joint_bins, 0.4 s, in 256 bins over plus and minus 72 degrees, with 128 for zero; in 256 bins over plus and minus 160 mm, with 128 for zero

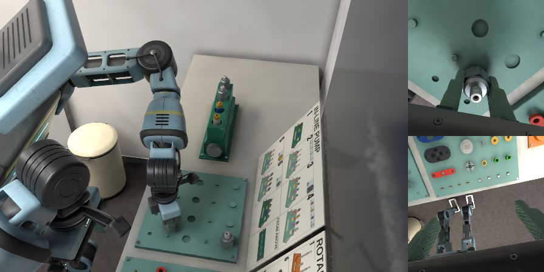R joints 151 52 -87 103 -61 114 -123, 423 -280 378, 0 0 -100, 0 -100 0, 110. L joints 126 15 -116 100 95 -66 111, 462 38 29, 1 0 -100, 49 -87 1, 33. Torso joints 403. Base. Camera 675 -589 982, -13 71 -69, 99 17 -1

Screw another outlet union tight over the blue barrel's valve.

128 128 128 128 128 128 128 255 132 133 131 131 131 124 128 0 128 128 128 128
